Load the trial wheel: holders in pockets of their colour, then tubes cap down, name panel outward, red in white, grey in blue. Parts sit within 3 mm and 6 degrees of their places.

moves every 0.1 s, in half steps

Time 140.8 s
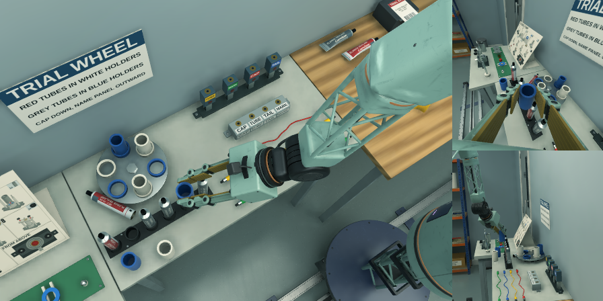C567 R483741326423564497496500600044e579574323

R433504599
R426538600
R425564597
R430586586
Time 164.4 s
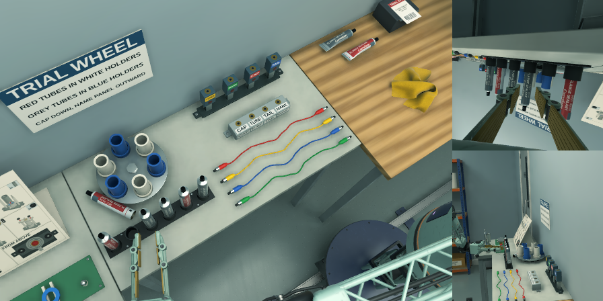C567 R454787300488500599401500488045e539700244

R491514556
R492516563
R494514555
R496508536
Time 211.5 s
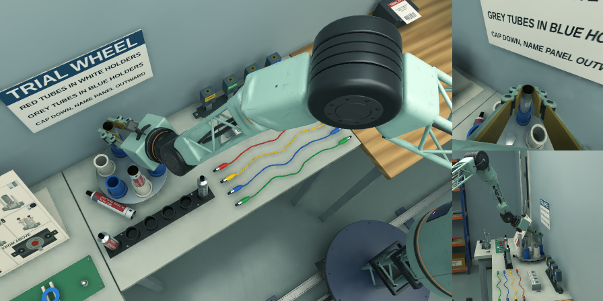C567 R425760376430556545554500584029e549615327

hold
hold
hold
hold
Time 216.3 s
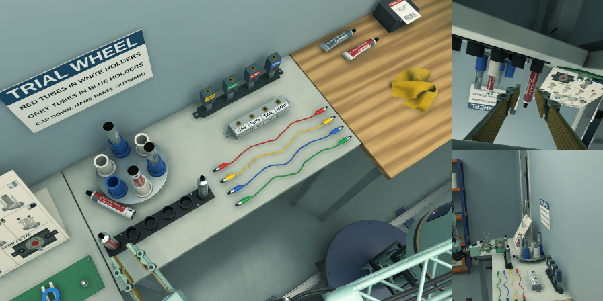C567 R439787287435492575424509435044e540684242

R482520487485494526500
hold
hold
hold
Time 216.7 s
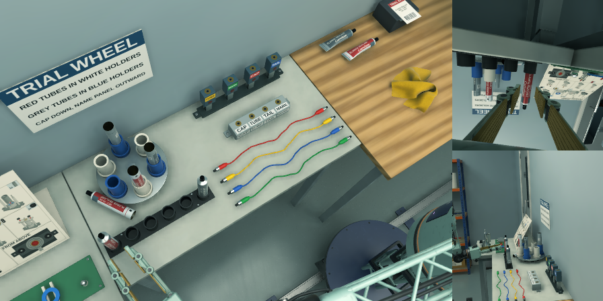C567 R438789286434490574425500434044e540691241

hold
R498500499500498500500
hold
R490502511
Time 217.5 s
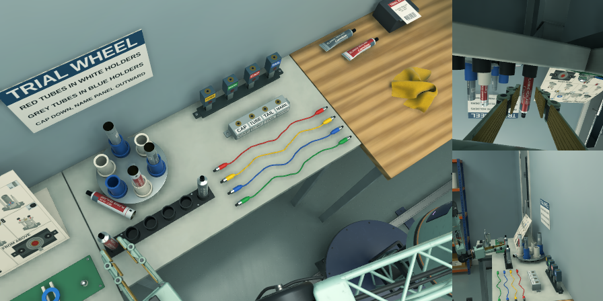C567 R430790294434490574425500434044e537693248

R473506529
R488504512
hold
hold
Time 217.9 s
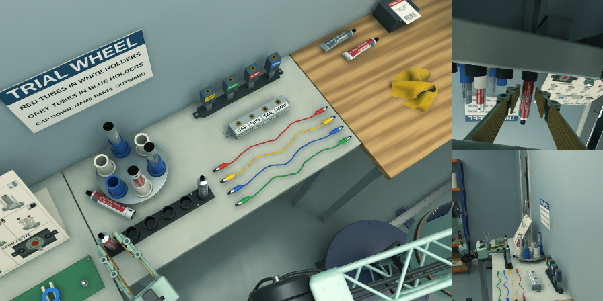C567 R428791297433490574426500433044e536695251

R500498500500498500485
R500500500
hold
hold
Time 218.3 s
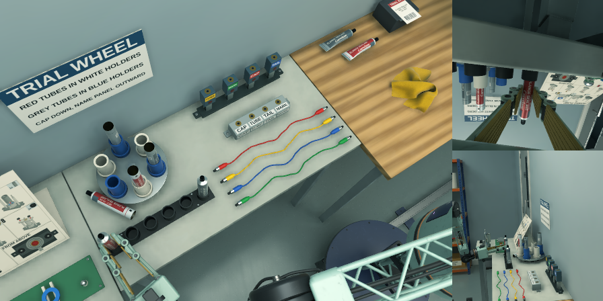C567 R428791297433490573426500433030e536695251

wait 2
R500484500
R500462500501502498500
R500428500504500495500
R501406503510498489500
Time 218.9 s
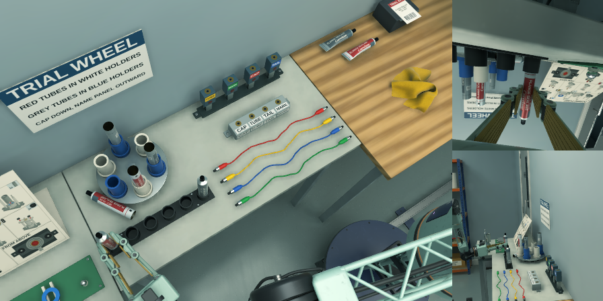C567 R428784296433489573426502432030e536688251

R503390517521494475500
R505386531534490461500
R509390551547486452500
R515394567559482446500
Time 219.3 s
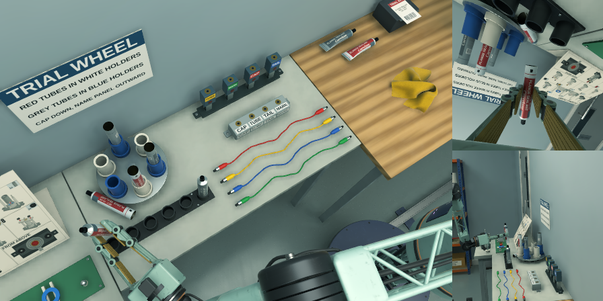C567 R429761302425492565437534431030e537659259

R517404581567480443500
R518414593572478446500
R518430597578476448500
R521440601580474452500
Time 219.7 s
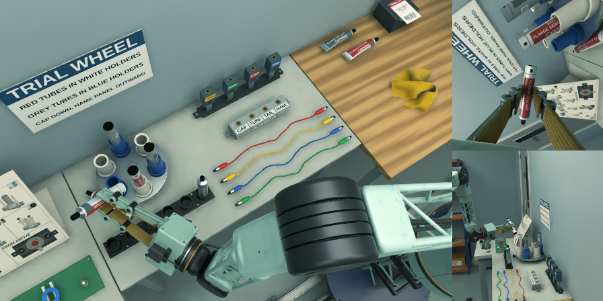C567 R433744319413496549470583453030e539634282

R521448601582472457500
R523458602582470462500
R521470601584470467500
R522478599584468471500
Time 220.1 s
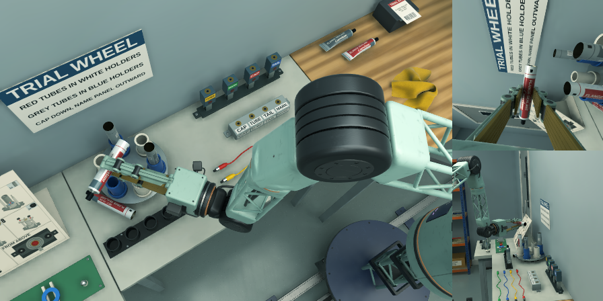C567 R438735339405500530502600506030e544620312

R521486596585466474500
R523494597587466479500
R524502595590464483500
R523516593590462487500
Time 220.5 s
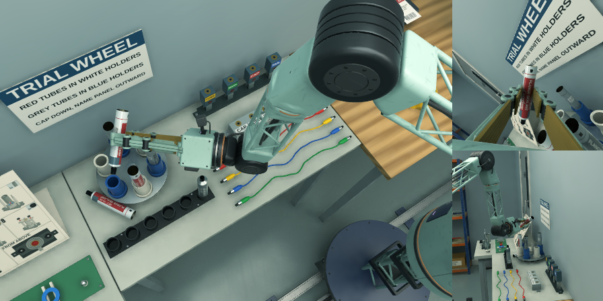C567 R442733358401504510509576564030e552615342

R520532589590460492500
R521550583590460496500
R517566568581462501500
R513578548569468504500
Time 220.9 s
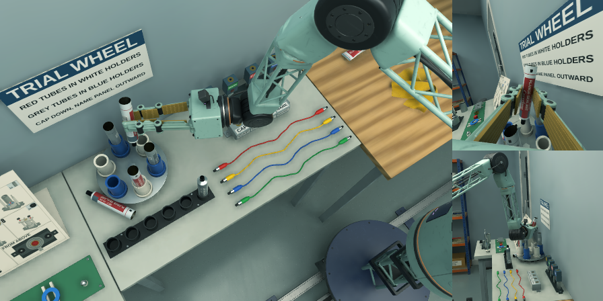C567 R446742374401508488491524596030e559622369

R506574529549476503500
R503558512528486502500
R503532504511494501500
R502514501504500500500
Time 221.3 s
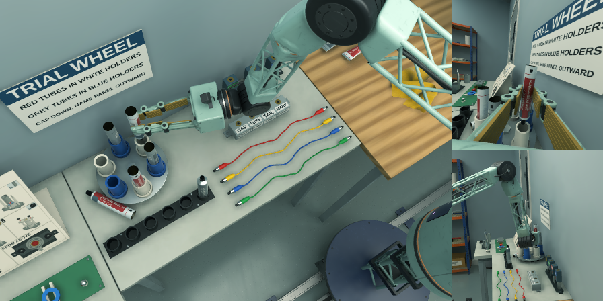C567 R447754378403509479479500598030e559633378

hold
hold
hold
R497514501
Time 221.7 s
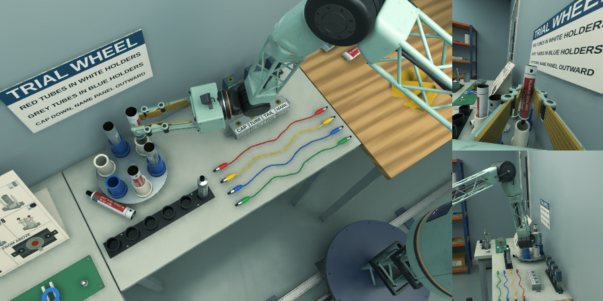C567 R447754378403510479479500598030e559633378

R498528499499500497500
R498542499
R500544500
R500548500
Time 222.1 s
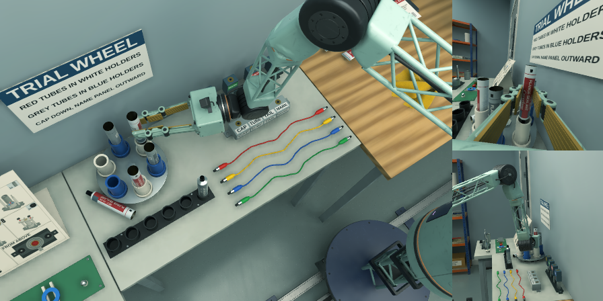C567 R447761377403511479479500598030e557639379

R499554502
R500552500
R500550500
R500538500
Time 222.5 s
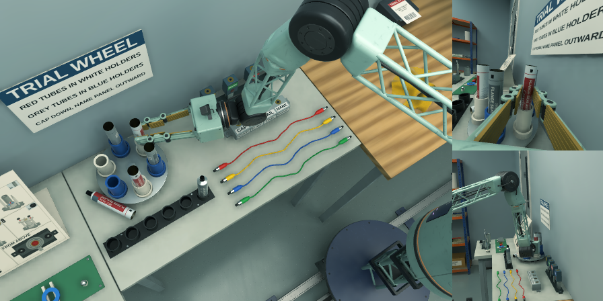C567 R446772378403510479479500598030e554649381

R500526500
R502512501
hold
hold
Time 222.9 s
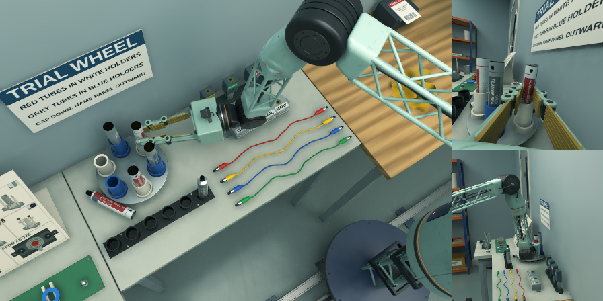C567 R447775378403510479479500598030e553652381

hold
R500500500500500500514
hold
hold
hold
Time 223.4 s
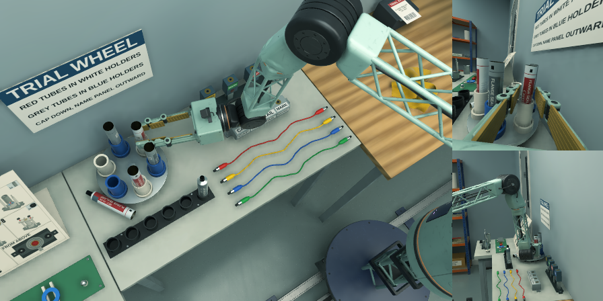C567 R447775378403510479479500598044e553652381

hold
hold
hold
hold
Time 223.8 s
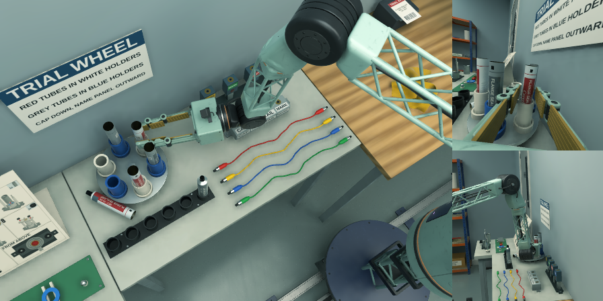C567 R447775378403510479479500598044e553652381

hold
hold
hold
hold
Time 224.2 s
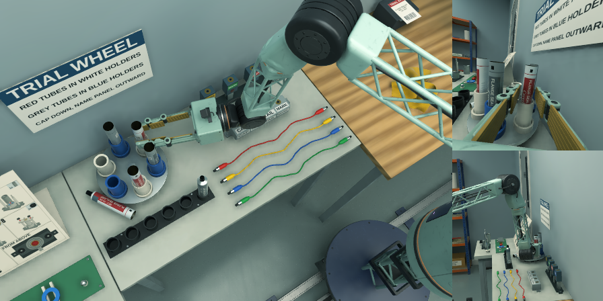C567 R447775378403510479479500598044e553652381

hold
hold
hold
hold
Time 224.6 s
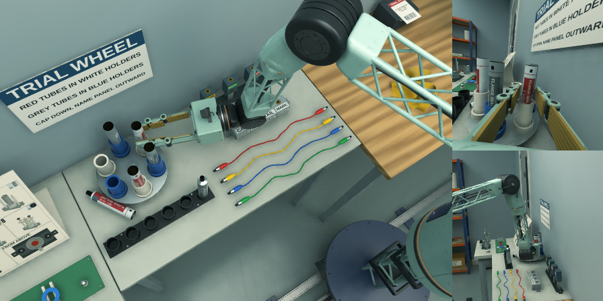C567 R447775378403510479479500598044e553652381

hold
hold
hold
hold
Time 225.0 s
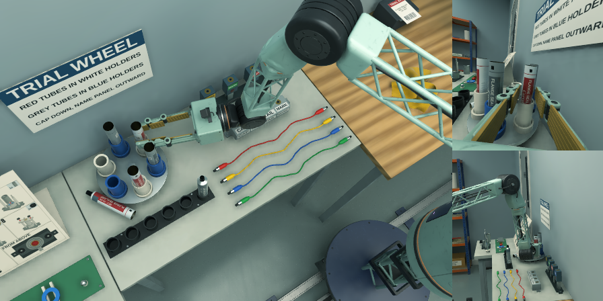C567 R447775378403510479479500598044e553652381

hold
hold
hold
R518492504
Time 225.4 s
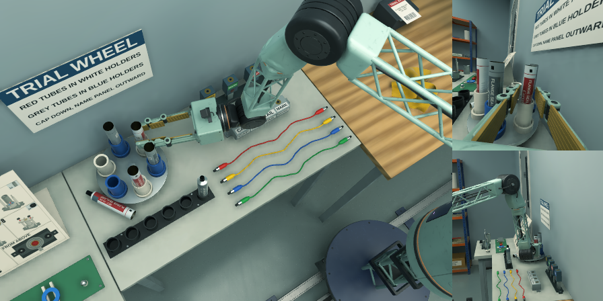C567 R447775378403510479479500598044e553652381

R539482507500502500500
R558468512502510496500
R565456513502518492500
R554444508502532486500
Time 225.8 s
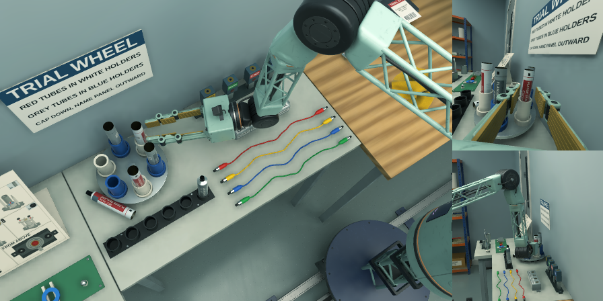C567 R457770380402513486486500599044e557642382

R538438505500544480500
R517440497500550478500
R504446495498552477500
R494450493497552479500
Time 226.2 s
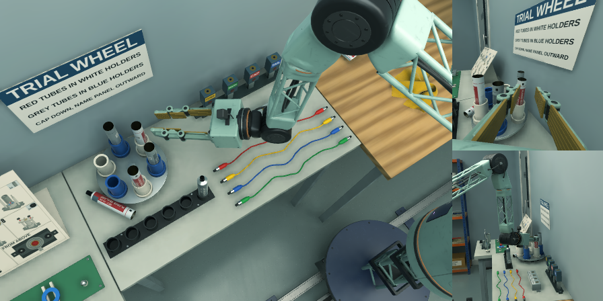C567 R462758381405526515516501599044e557619361

R487452490496552480500
R484456488494552480500
R482460487494550480500
R482464487493546481500
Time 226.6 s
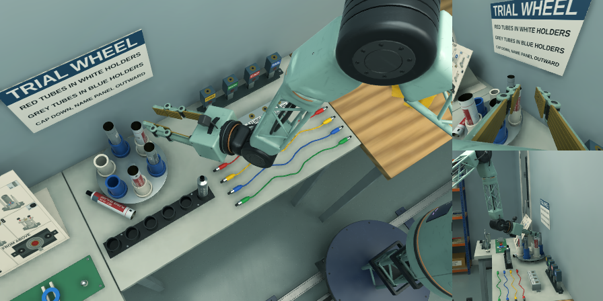C567 R459749379418539543547501589044e558602336

R480468486492544485500
R479474488491542487500
R478476485491538487500
R478480485491536487500
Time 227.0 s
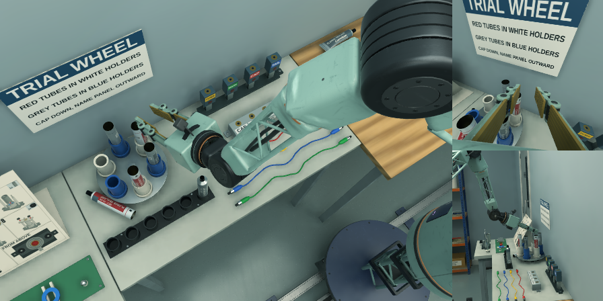C567 R456744377436549560568500573044e559596320

R478482485490534489500
R478484485489532490500
R479486488490532493500
R478490490490534493500
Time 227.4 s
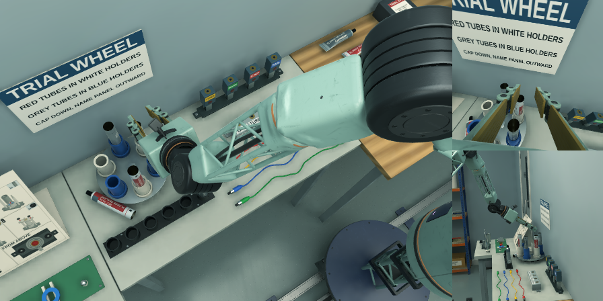C567 R451740375455557568583500555044e558596312

R477496487488534492500
R477504487487536494500
R477514487486538496500
R481522489486534496500
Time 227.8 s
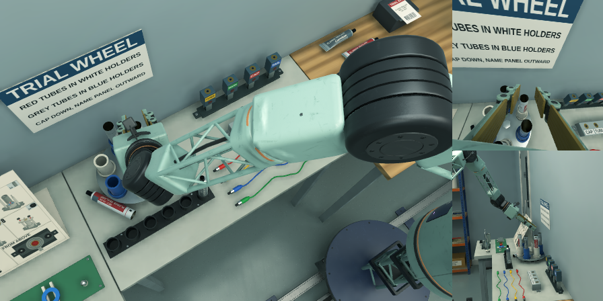C567 R447741372476566571595500532044e553604308

R487528490490526498500
R495522496494514499500
hold
hold
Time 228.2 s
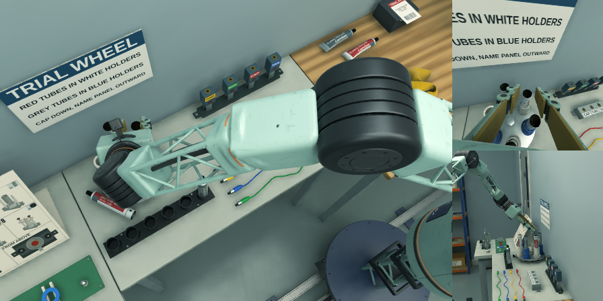C567 R445745371486570570598499520044e548611308

hold
R498516504
R498534510
R496558518
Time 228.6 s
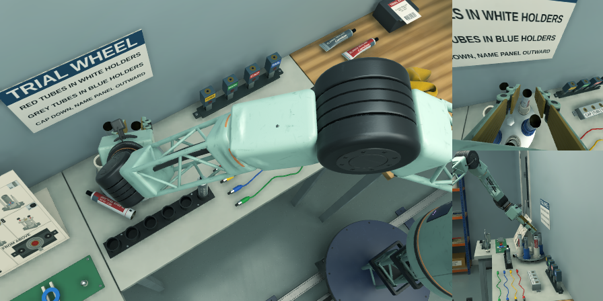C567 R445748372485570570598500521044e548613308

R496566522
R498556519
R497536512
R499514506
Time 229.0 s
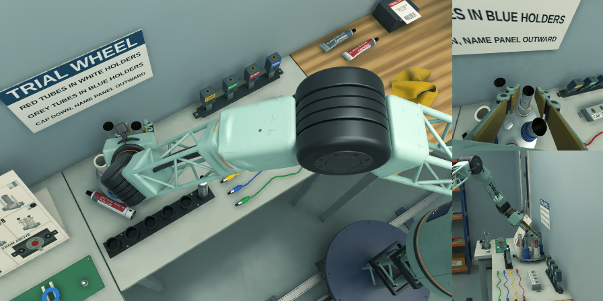C567 R444759375486570570598499520044e544621311

R499506502
hold
R501498498500500500485
R500498500
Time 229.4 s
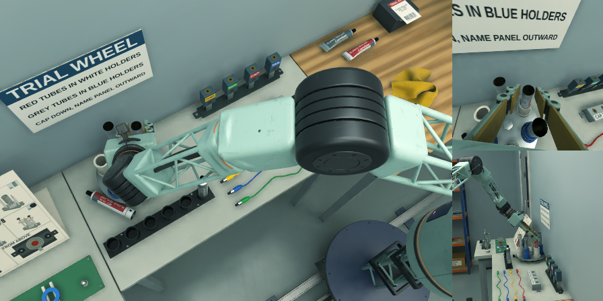C567 R444760375485570570598500521044e544621311

hold
hold
hold
R500500500500500500497
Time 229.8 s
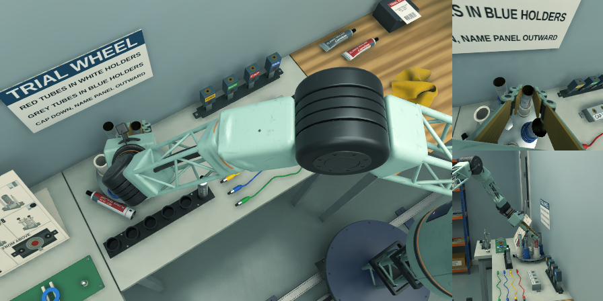C567 R444759376485570570598500521029e544621311

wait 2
R500500500500500500496
R500500500500500500509
R500500500500500500490
hold
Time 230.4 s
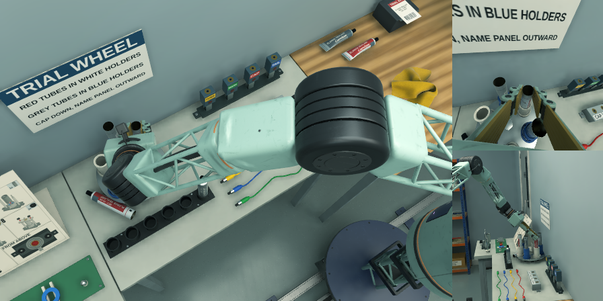C567 R444759376485570570598500521029e544621311

hold
hold
R500500500500500500510
hold
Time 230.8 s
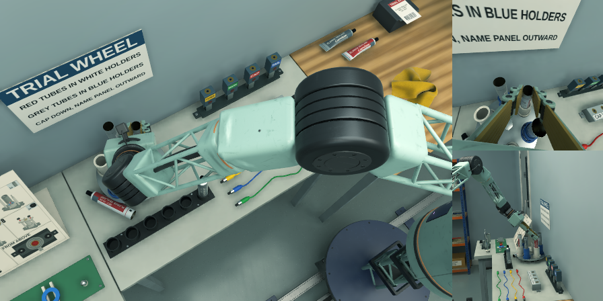C567 R444759376485570570598500521027e544621311

hold
R500500500502488501500
R499500502501476503492
R504498502499466502500
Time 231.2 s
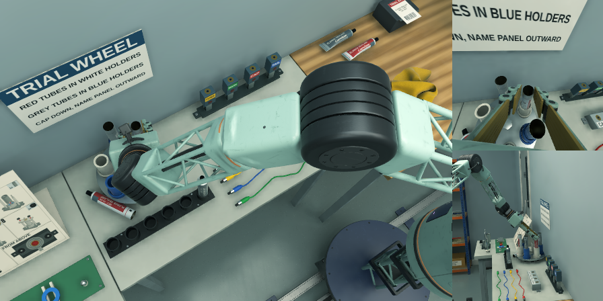C567 R444759376477569569595500531031e545618311

R502500501498474499500
R501500498
R499502497
hold
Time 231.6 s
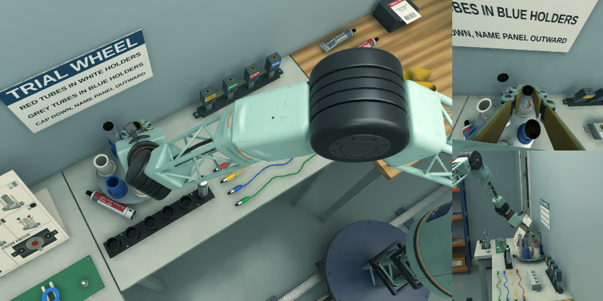C567 R444759376472569566592500539029e547614313

hold
hold
R500500500500500500496
hold
hold
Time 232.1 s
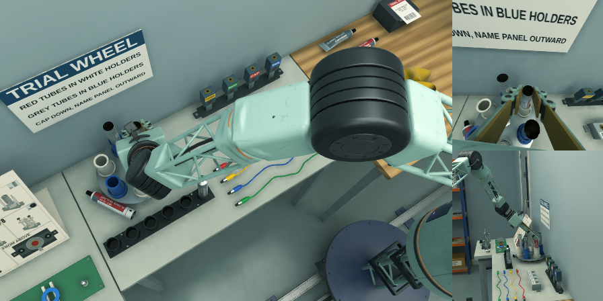C567 R444759376472569566592500539028e547614313

R500500500500500500505
R500500500500500500507
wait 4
R500500500500490500500
R501500503500478500500
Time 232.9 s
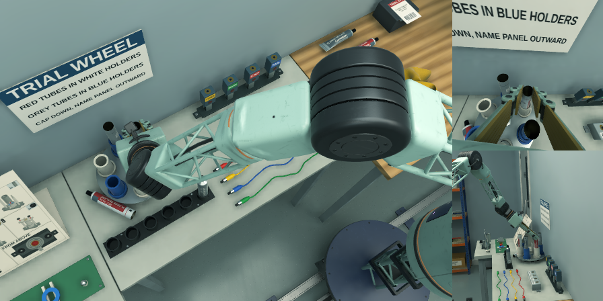C567 R444759376471569566591500541027e548613314

R503498504500468500500
R502498501498466499500
R503500499498466499500
R502500501497468501500
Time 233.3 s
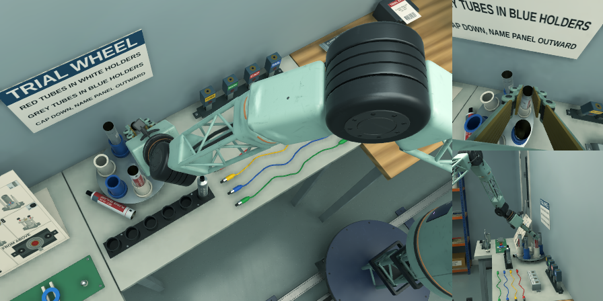C567 R444759376457569558580499560027e552607318

R501500503497470501500
R502500501498470499500
R502500501498472499500
R502500501498474499500
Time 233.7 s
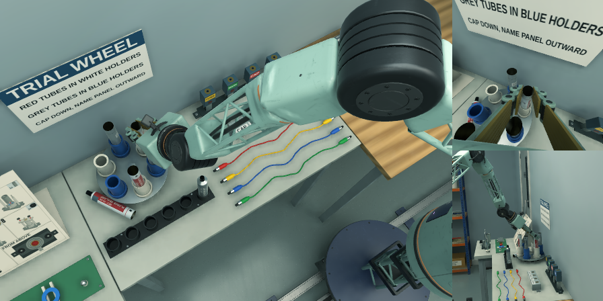C567 R445759376446569548566499575027e555603325

R501500503498476499500
R499502502498476499500
R501500503497476501500
R499500502497476501500
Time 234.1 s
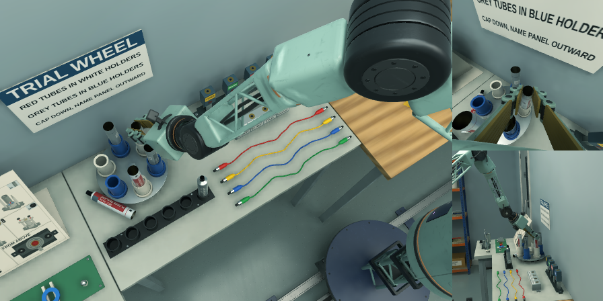C567 R445759376439569538552499585027e558601331

R499500502499478502500
R500500500500478500500
R500500500500480500500
R501500503498482499500
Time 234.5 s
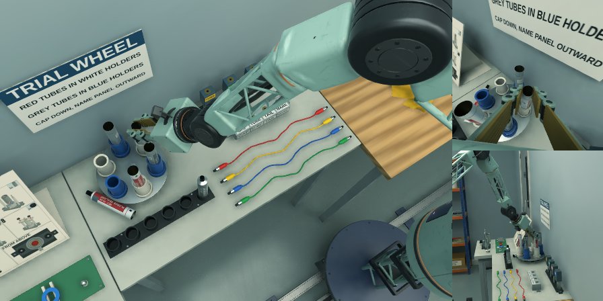C567 R445759376434569529539499592027e560600337

hold
hold
hold
R500500500500500500517
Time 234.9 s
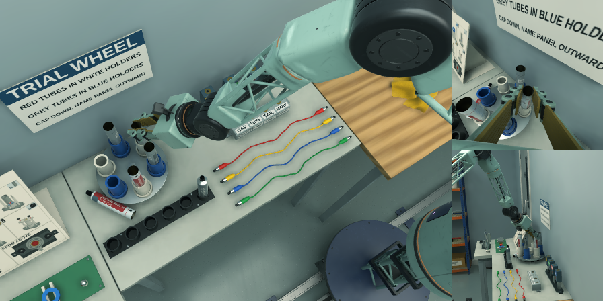C567 R445759377433569525535500594027e561599339

hold
hold
hold
hold
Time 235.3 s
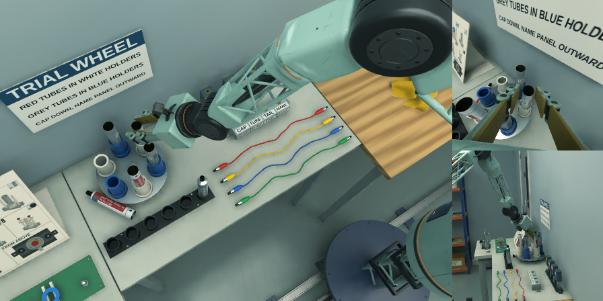C567 R445759377433570525534500594044e561599339

hold
hold
hold
hold
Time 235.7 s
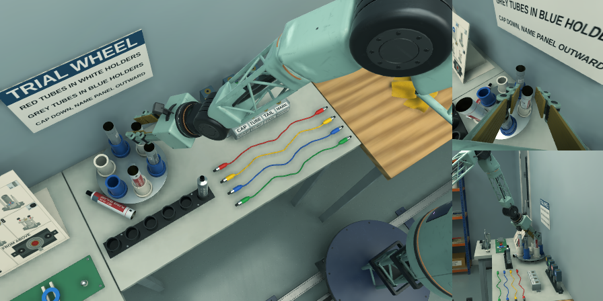C567 R445759377433570525535500594044e561599339

R498500499500500500481
hold
R500500500
hold
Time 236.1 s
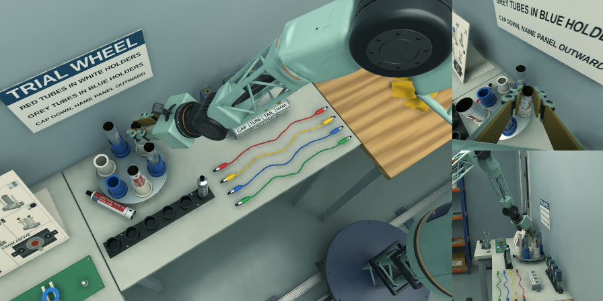C567 R445759377433570525534500594027e561599339

hold
hold
R500500500500506500497
R500498500502514501500
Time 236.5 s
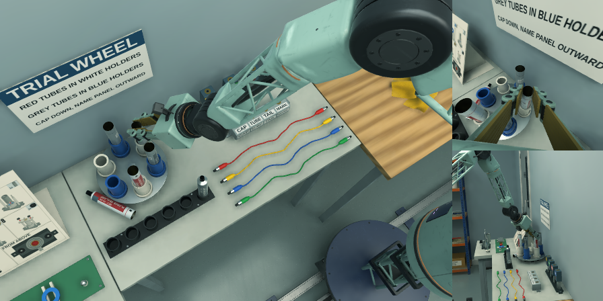C567 R445759377433570526537500593027e561599339

R499500497502518501500
R499500497500518500500
R500502500500512500500
R500500500
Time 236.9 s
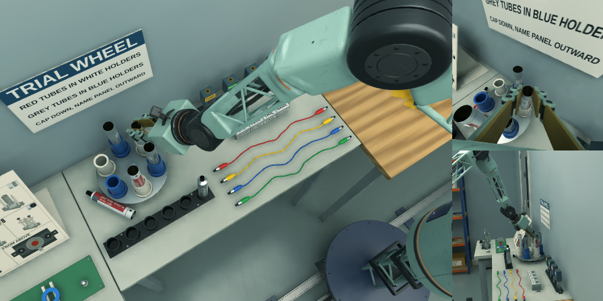C567 R445759376436569533546500589027e559600334

hold
hold
R500500500500500500517
hold
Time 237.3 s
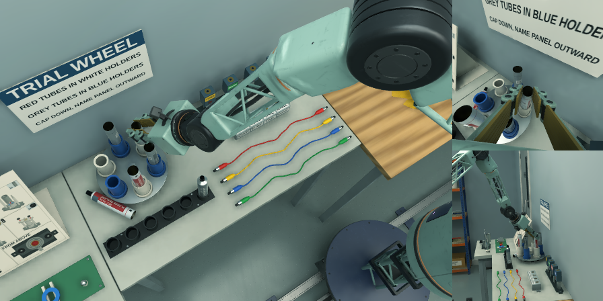C567 R445759376436569533546500589035e559600334

hold
hold
hold
hold
